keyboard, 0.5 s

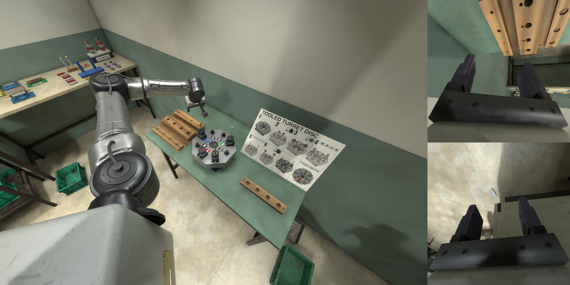R 261 368 -432, 0 100 0, 80 0 -61, 61. L -110 516 672, -16 90 40, -93 0 -38, 70. Base. Head 75 52. Camera 769, 0 78 62, 100 0 0

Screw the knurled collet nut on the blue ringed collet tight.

L> a15 r19 w33 k5 l2
